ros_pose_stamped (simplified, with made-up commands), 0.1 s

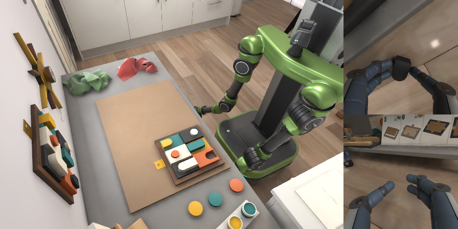R 378 -324 90, 86 40 -31, 42 -91 0, 22, tips 0 -20 145, 12 19 146, -12 19 146. L 489 72 35, 5 1 -100, -63 -78 -4, 32, tips 0 25 145, 12 -24 146, -12 -25 146. Base. Camera 913 559 1542, -27 -60 -76, -91 42 -1
right_pose: {position: {x: 0.3777, y: -0.3238, z: 0.0905}, orientation: {x: -0.790, y: -0.173, z: -0.574, w: 0.126}}
right_gripper: {position: 0.0219}
right_thumb: {thumb_x: 0.0000, thumb_y: -0.0202, thumb_z: 0.1454}
right_index: {index_x: 0.0115, index_y: 0.0187, index_z: 0.1463}
right_middle: {middle_x: -0.0115, middle_y: 0.0189, middle_z: 0.1463}
left_pose: {position: {x: 0.4893, y: 0.0717, z: 0.0347}, orientation: {x: -0.943, y: 0.333, z: -0.023, w: 0.016}}
left_gripper: {position: 0.0323}
left_thumb: {thumb_x: 0.0000, thumb_y: 0.0249, thumb_z: 0.1452}
left_index: {index_x: 0.0115, index_y: -0.0242, index_z: 0.1464}
left_middle: {middle_x: -0.0115, middle_y: -0.0247, middle_z: 0.1461}
base: {forward: 0.0000, left: 0.0000, turn_left: 0.000}

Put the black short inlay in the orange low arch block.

right_pose: {position: {x: 0.3777, y: -0.3238, z: 0.0906}, orientation: {x: -0.790, y: -0.173, z: -0.574, w: 0.126}}
right_thumb: {thumb_x: 0.0000, thumb_y: -0.0204, thumb_z: 0.1455}
right_index: {index_x: 0.0115, index_y: 0.0190, index_z: 0.1464}
right_middle: {middle_x: -0.0115, middle_y: 0.0188, middle_z: 0.1462}
left_gripper: {position: 0.0251}
left_thumb: {thumb_x: 0.0000, thumb_y: 0.0209, thumb_z: 0.1452}
left_index: {index_x: 0.0115, index_y: -0.0209, index_z: 0.1464}
left_middle: {middle_x: -0.0115, middle_y: -0.0216, middle_z: 0.1461}
base: {forward: 0.0001, left: 0.0000, turn_left: 0.000}
